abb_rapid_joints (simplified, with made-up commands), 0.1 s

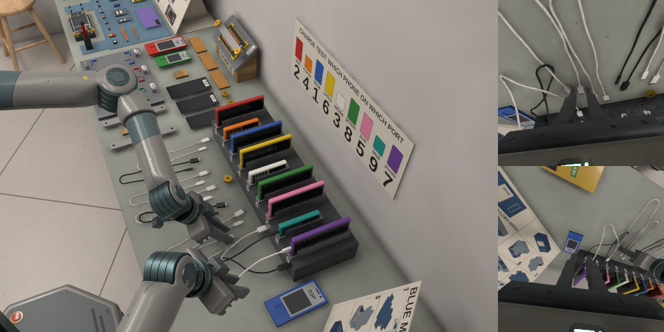R joints 96 75 -97 125 -110 62 -140, 593 -374 210, 51 14 -85, -26 96 0, 25. L joints 79 0 -106 88 -134 75 -85, 654 -129 25, 52 -4 -85, 9 100 1, 24. Torso joints 741. Base. Camera 435 -801 1122, 26 60 -75, 92 -40 0
T_ROB_R: MoveAbsJ [95.6,74.5,-97.3,124.6,-109.9,61.8,-139.8], v10, fine, tool0;
T_ROB_R: g_MoveTo 24.8;
T_ROB_L: MoveAbsJ [79.0,-0.1,-105.7,87.7,-133.6,74.6,-85.0], v10, fine, tool0;
T_ROB_L: g_MoveTo 24.0;
Set_torso [741.0];
Set_base [0.0,0.0,0.0];

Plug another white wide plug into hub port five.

T_ROB_L: MoveAbsJ [78.2,-0.6,-106.1,86.6,-134.3,74.3,-84.4], v60, fine, tool0;
